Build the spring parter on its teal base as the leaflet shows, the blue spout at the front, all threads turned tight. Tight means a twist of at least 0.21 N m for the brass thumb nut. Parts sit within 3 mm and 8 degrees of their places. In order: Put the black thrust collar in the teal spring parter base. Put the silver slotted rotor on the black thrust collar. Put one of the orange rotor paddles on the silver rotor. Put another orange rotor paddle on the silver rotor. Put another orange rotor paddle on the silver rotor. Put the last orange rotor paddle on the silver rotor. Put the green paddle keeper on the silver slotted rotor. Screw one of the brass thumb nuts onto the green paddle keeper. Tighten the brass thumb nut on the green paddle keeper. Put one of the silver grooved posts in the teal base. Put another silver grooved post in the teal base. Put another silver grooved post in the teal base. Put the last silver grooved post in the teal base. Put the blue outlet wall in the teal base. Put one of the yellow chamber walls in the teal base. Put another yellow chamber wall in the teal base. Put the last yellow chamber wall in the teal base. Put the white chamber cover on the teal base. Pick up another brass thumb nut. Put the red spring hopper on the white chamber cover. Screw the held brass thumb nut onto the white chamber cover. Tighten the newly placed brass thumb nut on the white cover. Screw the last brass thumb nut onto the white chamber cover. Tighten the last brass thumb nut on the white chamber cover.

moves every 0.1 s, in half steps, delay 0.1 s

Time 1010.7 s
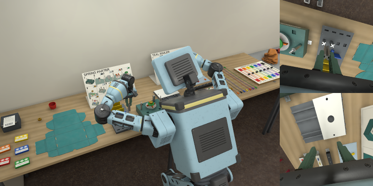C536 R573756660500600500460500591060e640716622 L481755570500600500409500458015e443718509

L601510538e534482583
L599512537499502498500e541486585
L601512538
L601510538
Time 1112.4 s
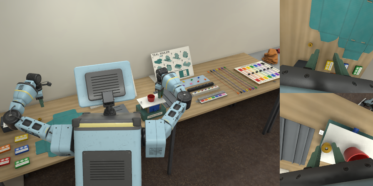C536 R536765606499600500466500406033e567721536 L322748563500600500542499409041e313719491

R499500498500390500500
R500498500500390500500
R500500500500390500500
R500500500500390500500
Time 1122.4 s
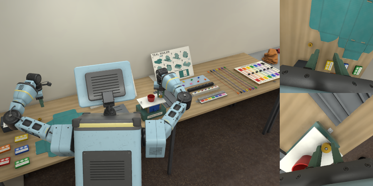C536 R536765606500600500592500461026e567721536 L322748563500600500542500409041e313719492

R501500504502612499500
R501500504502610499500
R501500504502610499500e497492500 Le500500500
R501500504499608498500
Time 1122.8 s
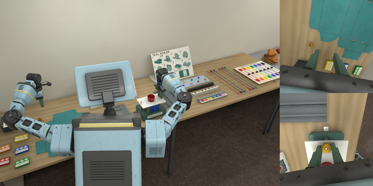C536 R536765606499600500532500405026e567721535 L322748563500600500542499409041e313719492

R502500503499612498500
R501500502499612498500
R501500502500610500500
R501500502500602500500
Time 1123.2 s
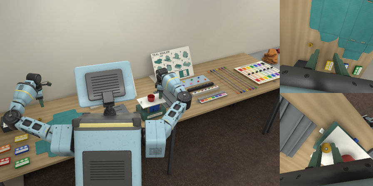C536 R536765606499600500460500408026e567721536 L322748563500600500542499409041e313719492

R501500502499564498500
R501500502500522500500
R501500502500504500500
hold
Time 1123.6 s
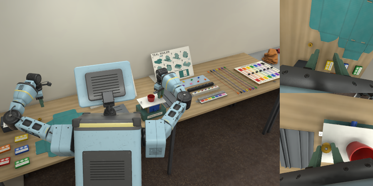C536 R536765606500600500428500430026e567721536 L322748563500600500542499409041e313719492

R501500502500492500510
R501500502500452500506
R500500500500410500500e499494498
R499500498500394500500
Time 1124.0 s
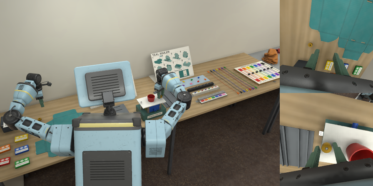C536 R536765606500600500447500415032e567720536 L322748563500600500542499409041e313719492

R500498500500390500500
R500500500500390500500
R500500500500390500500
R500502500500390500500
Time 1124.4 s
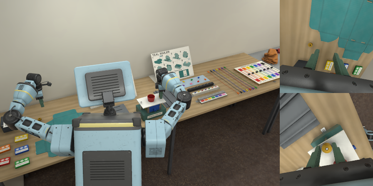C536 R536765606500600500528500404032e567721536 L322748563500600500542499409041e313719492

R500502500500390500500
R500500500500392500500
R500498500500392500500e502496499
R500500500500390500500
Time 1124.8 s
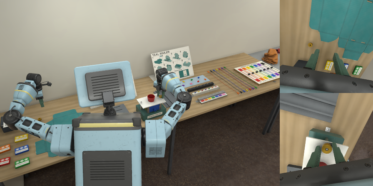C536 R536765606500600500594500466032e567721536 L322748563500600500542499409041e313719492

R500500500501390502500
R500500500500390500500
R500500500500390500500
R500500500500388500500
